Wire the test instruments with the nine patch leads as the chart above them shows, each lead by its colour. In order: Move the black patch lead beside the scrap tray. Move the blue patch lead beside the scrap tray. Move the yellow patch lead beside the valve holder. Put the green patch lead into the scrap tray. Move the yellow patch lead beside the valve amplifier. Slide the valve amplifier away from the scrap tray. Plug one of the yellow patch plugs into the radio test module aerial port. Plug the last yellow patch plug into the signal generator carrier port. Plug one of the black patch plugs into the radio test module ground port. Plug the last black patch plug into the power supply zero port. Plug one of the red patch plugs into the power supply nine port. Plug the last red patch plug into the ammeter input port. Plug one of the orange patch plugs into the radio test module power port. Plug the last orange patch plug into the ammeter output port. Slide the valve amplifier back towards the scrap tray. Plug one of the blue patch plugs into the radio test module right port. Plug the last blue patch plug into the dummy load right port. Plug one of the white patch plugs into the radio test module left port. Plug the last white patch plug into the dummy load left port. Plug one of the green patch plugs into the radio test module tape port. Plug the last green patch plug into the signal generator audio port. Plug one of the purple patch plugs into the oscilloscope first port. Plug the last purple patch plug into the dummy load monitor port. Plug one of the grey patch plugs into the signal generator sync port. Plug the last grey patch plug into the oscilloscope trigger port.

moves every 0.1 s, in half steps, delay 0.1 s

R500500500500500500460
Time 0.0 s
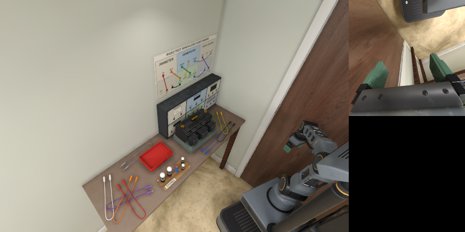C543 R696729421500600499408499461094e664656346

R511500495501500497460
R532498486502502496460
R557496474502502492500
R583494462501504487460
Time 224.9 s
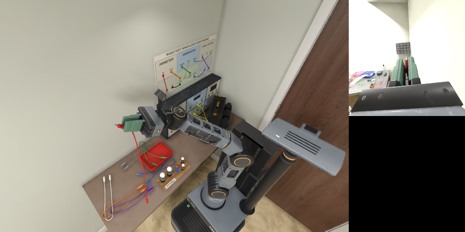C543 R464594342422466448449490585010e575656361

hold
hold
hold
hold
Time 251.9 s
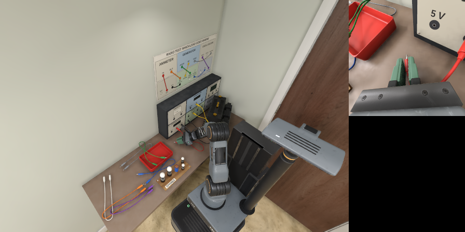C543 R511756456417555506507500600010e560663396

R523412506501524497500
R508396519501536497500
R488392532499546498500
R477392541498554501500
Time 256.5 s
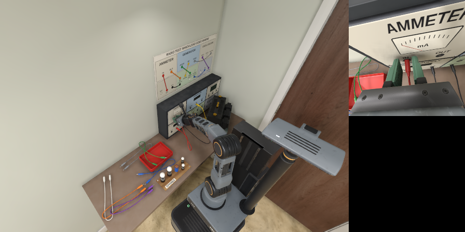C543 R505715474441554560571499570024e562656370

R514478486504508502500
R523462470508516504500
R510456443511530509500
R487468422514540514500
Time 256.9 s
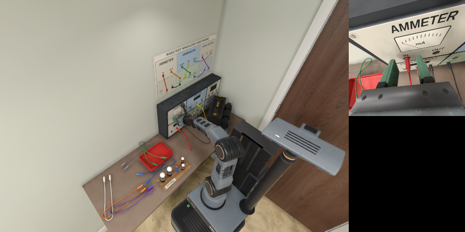C543 R508710471444551565575499566041e564655364

R462492410508540516500
R448518410500534514500
R437534412493528512500
R433540413491526508500
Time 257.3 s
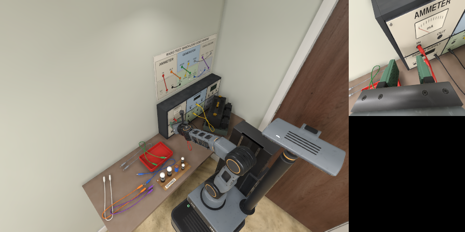C543 R500709451461542582591505541041e574656353

R431544414488528503500
R430544412487530502500
R429544408487532502500
R430546400487534499500
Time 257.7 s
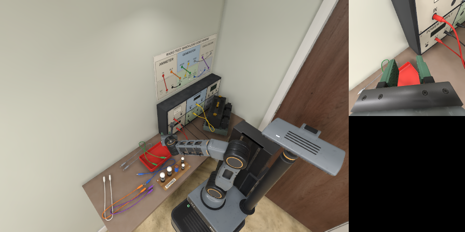C543 R486717432478548585597510520041e565655362

R431546399489534498500
R432546396491536497500
R435544397492538496500
R436544396493538497500
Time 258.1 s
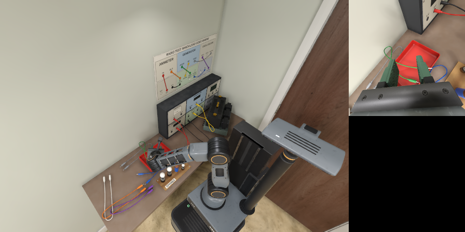C543 R473725413497553585599510497041e548657364

R437546393493540497500
R440548394493540497500
R442552397495540496500
R448556403495542496500
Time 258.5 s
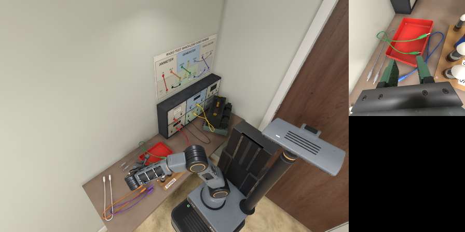C543 R459736388525556579594506466041e519670356

R458566418497544495500
R469568442498542494500
R484560468500534493500
R492546488498526494500
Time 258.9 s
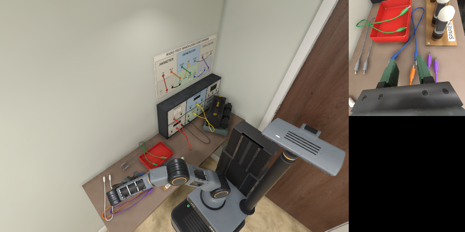C543 R452747373547556568581503442041e505683352

R497526499
hold
R499500503500500500500
R499500503
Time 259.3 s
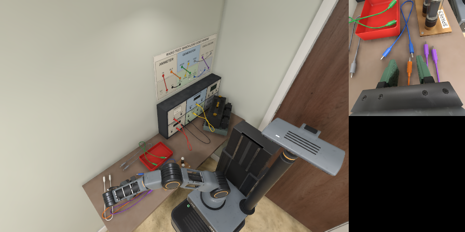C543 R451753371556555562574500433041e500690352

R501502502500500500483
R503504501
R504506502
R504510502
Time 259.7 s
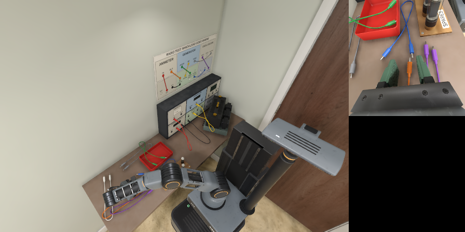C543 R452753371556555562574500433033e500690352

R501512502
R500512500
R500512500
R500512500
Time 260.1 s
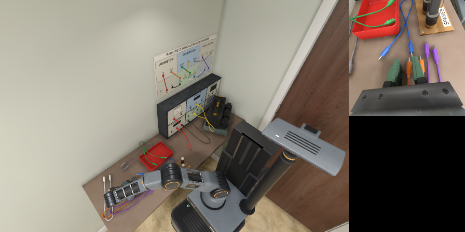C543 R452756371556554562574500433024e499691352

R500512500
R500512500
R500512500
R500500500
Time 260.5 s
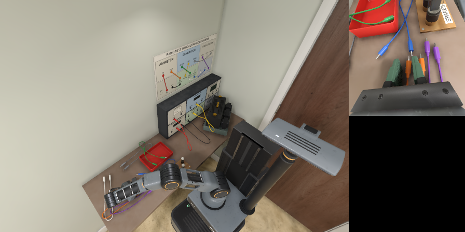C543 R452758372556554562574500433024e499692352

hold
hold
hold
hold
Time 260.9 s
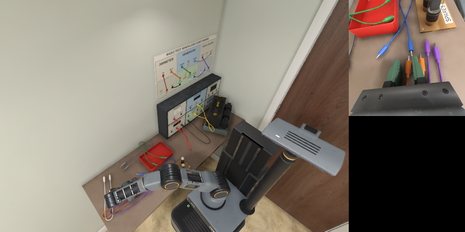C543 R452758371556555562574500433024e499692352

hold
R500500500500500500475
hold
hold
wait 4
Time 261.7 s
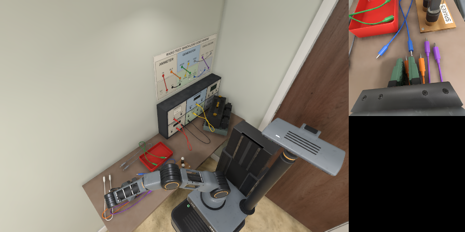C543 R452758371556554562574500433010e499692352

hold
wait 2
R498494497496506505500
R496486491492514510500
R497478488487522513500
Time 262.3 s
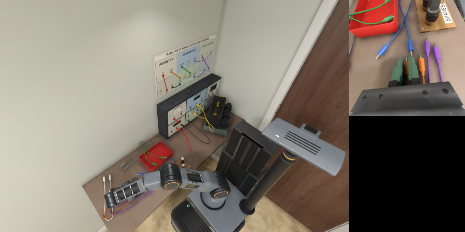C543 R452757371557557560572500431010e499691352

R499474484486526514500
R501472483485532517500
R502470482484536515500
R499464477480542518500
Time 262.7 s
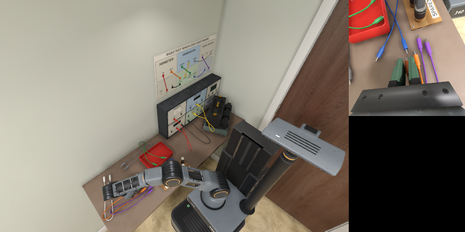C543 R452752368560568541557500418010e501687356

R492458469479546519500
R486448461475550521500
R480440456472556523500
R473426448469562523500
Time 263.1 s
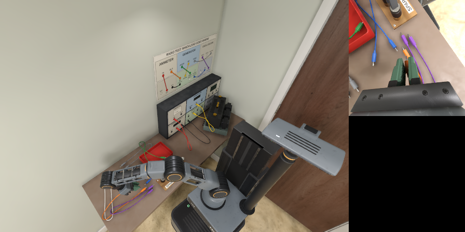C543 R450744362559580514531494405010e503684359

R467416443465564520500
R461408437463566517500
R455402436462566515500
R447394434461566514500
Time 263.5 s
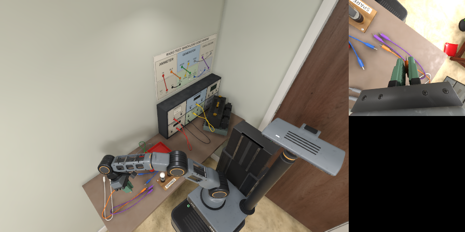C543 R443727350542586470488473404010e507680363

R441388436462566511500
R438380435459566508500
R438378438456564505500
R437370444453562502500
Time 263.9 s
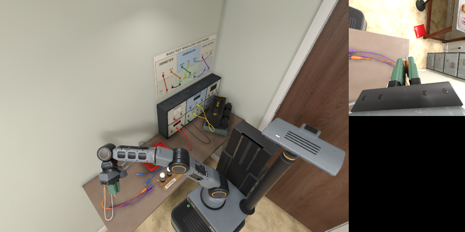C543 R430700335509572431448445435010e510678365

R439362447454562499500
R443356454452564496500
R449350462450564493500
R455348475447562492500
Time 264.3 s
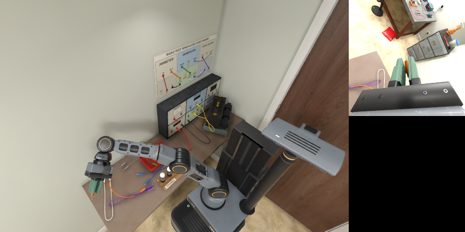C543 R418672325474547415428432485010e511676364

R455350482447560492500
R461354492446558495500
R466358499444556499500
R475360509442552502500
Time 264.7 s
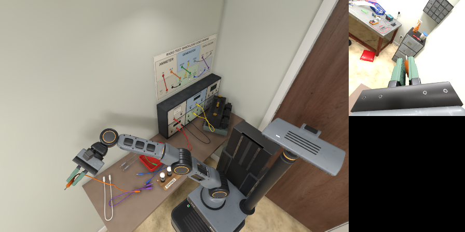C543 R409641322441517421430442540010e512675361

R483370518442546507500
R497384524448538508500
R509396525454530511500
R517408522462522511500
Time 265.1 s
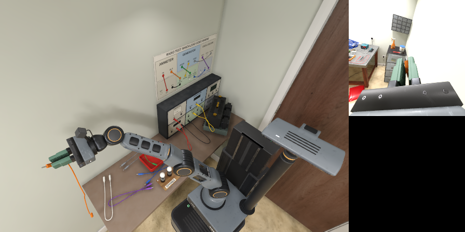C543 R407615326420488442450463578010e515673359

R517418522466518513500
R519430521468516514500
R519438518471514514500
R514452514478512514500
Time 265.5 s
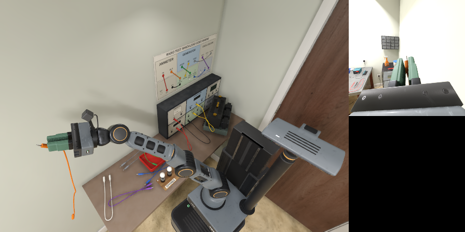C543 R410601330415470456462478590010e515672357

R505470511485508510500
R502486503493504504500
hold
hold
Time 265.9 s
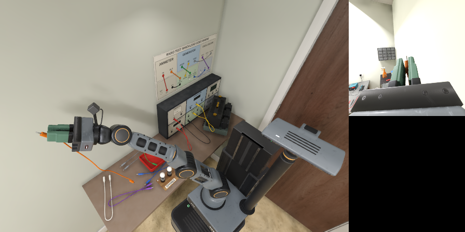C543 R412593332415459466469486594010e515673356

hold
hold
hold
hold
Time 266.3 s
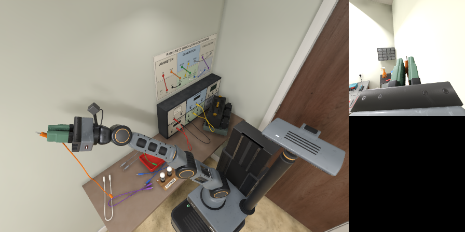C543 R413593332415459466469486594010e515673356

hold
hold
hold
hold
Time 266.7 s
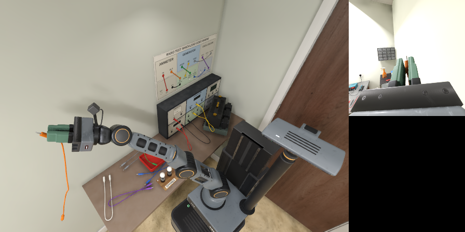C543 R413593332415459466469486594010e515673356

hold
hold
hold
hold
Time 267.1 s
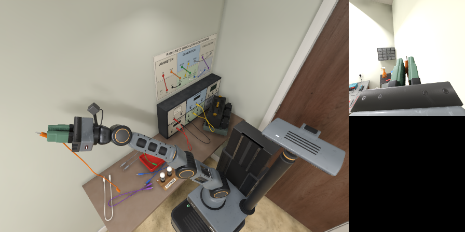C543 R413593332415459466469486594010e515673356

hold
hold
hold
hold
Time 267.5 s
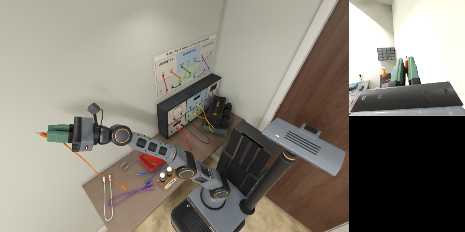C543 R413593332415459466469486594010e515673356

hold
hold
hold
hold
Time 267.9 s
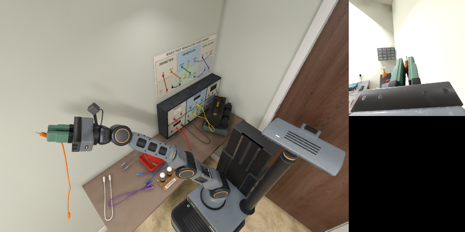C543 R413593332415459466469486594010e515673356

hold
hold
hold
hold
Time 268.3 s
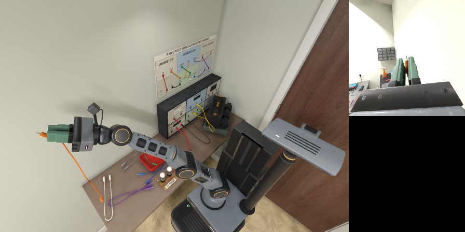C543 R413593332415459466469486594010e515673356

hold
hold
hold
hold
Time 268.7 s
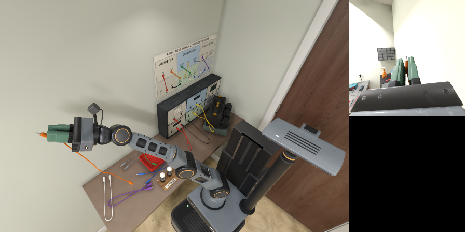C543 R413593332415459466469486594010e515673356

hold
hold
hold
hold
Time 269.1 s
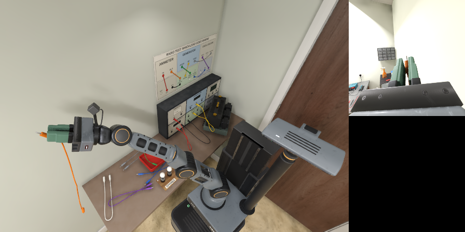C543 R413593332415459466469486594010e515673356

hold
hold
hold
hold
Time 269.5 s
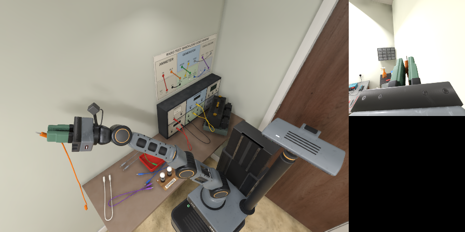C543 R413593332415459466469486594010e515673356

hold
hold
hold
hold
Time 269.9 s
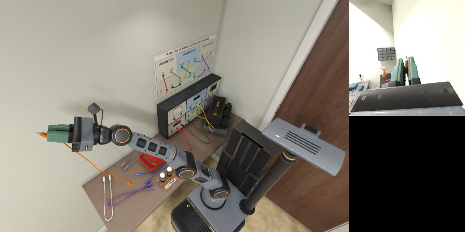C543 R413593332415459466469486594010e515673356

hold
hold
hold
hold
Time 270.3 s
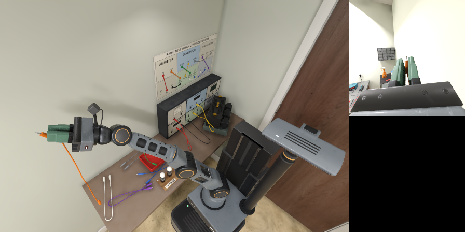C543 R413593332415459466469486594010e515673356

hold
hold
hold
hold
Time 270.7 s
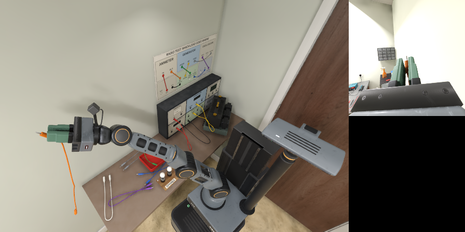C543 R413593332415459466469486594010e515673356

hold
hold
hold
hold
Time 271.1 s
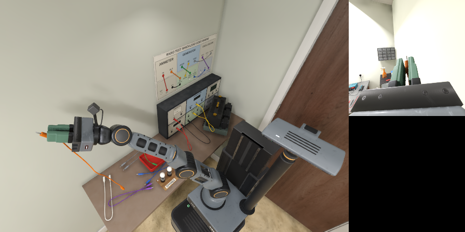C543 R413593332415459466469486594010e515673356

hold
hold
hold
hold
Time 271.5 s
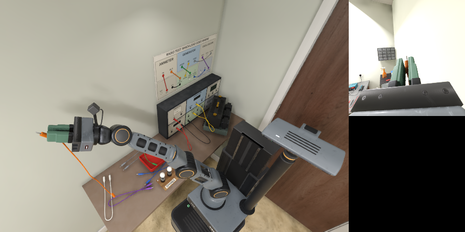C543 R413593332415459466469486594010e515673356

hold
hold
hold
hold
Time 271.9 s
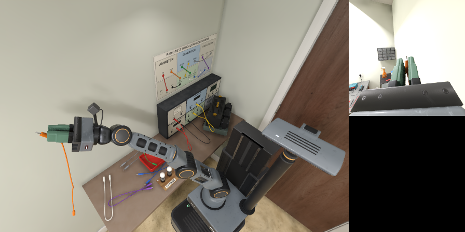C543 R413593332415459466469486594010e515673356

hold
hold
hold
hold
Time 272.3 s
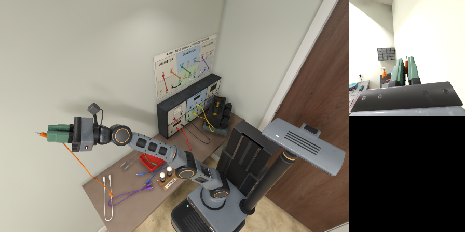C543 R413593332415459466469486594010e515673356

hold
hold
hold
hold
